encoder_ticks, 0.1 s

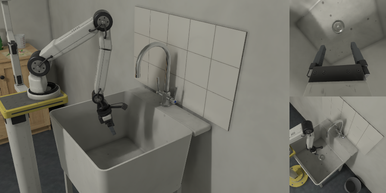R joints 26 52 139 1 -31 0, 377 -129 264, 31 -15 -94, -44 -90 0, 67. Camera -212 -1143 1004, 55 71 -43, 80 -60 3
2339,2635,3629,2054,1700,2044,67

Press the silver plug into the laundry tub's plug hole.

done
